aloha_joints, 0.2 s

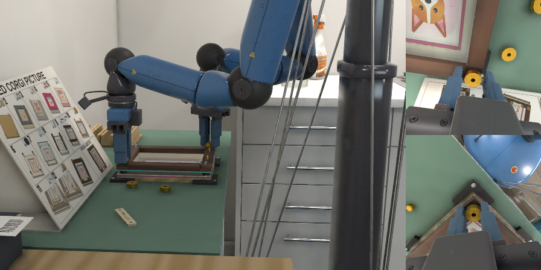R joints -38 -21 123 0 -103 162, 258 -78 60, 0 0 -100, -83 56 -1, 24. L joints -20 8 95 0 -103 -161, 460 79 60, 0 0 -100, 2 100 0, 35. Torso joints 739. Base. Camera 176 1348 418, 7 -97 -23, -100 -7 0
[-0.346, 0.135, 1.659, -0.004, -1.791, -2.818, 0.37, -0.663, -0.359, 2.149, -0.006, -1.791, 2.821, 0.26, 0.739, 0.000, 0.000, 0.000]

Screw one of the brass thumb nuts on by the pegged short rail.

[-0.346, 0.135, 1.662, -0.005, -1.794, -2.531, 0.37, -0.664, -0.361, 2.150, -0.006, -1.788, 2.535, 0.40, 0.739, 0.000, 0.000, 0.000]
